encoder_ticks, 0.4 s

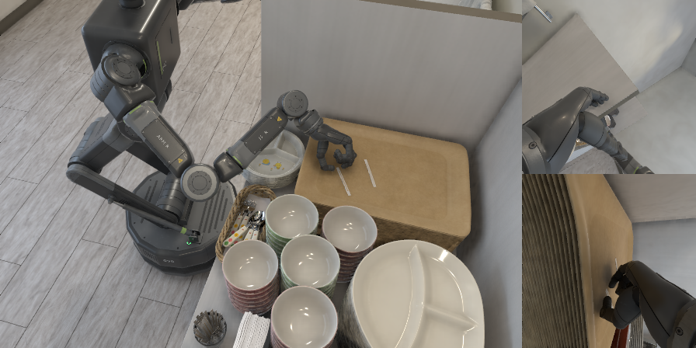R joints 55 32 -44 98 8 -88 1, 612 -272 159, 24 -65 -72, 94 34 1, 8, tips 17 31 107, 18 64 108, 6 44 74, -10 41 66, -22 39 60. L joints 53 56 -29 131 114 -30 69, 345 54 442, -38 -92 7, -93 37 -4, 96, tips 15 12 123, 21 -106 124, 4 -106 125, -13 -107 122, -28 -104 102. Torso joints 256. Camera 492 -954 983, -8 61 -78, 99 13 0
2679,2407,1549,3166,2144,1049,2056,8,17,31,107,18,64,108,6,44,74,-10,41,66,-22,39,60,2648,2689,1715,3541,3342,1705,2838,96,15,12,123,21,-106,124,4,-106,125,-13,-107,122,-28,-104,102,256

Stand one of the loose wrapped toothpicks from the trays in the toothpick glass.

2679,2407,1549,3166,2143,1049,2056,1,17,36,107,19,56,108,6,44,74,-10,41,66,-21,39,60,2649,2689,1715,3541,3342,1705,2838,96,15,12,123,21,-106,124,4,-106,125,-13,-107,122,-28,-104,102,256
